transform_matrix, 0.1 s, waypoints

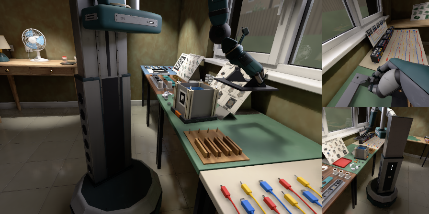R 552 327 969, 10 74 -67, 87 -39 -30, 6, tips 15 35 124, 23 54 124, 6 57 124. Base. Camera 774 -402 1095, -67 65 -36, 68 73 5
matrix: 0.483 0.869 0.102 0.552 0.551 -0.393 0.736 0.327 0.680 -0.299 -0.669 0.969; gripper: 0.006; thumb: 0.015 0.035 0.124; index: 0.023 0.054 0.124; middle: 0.006 0.057 0.124
base: 0.000 0.000 0.000

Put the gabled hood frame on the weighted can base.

matrix: 0.484 0.869 0.098 0.551 0.550 -0.390 0.739 0.328 0.680 -0.304 -0.667 0.969; gripper: 0.000; thumb: 0.021 0.055 0.116; index: 0.021 0.046 0.121; middle: 0.006 0.047 0.120
base: -0.055 0.000 -0.003
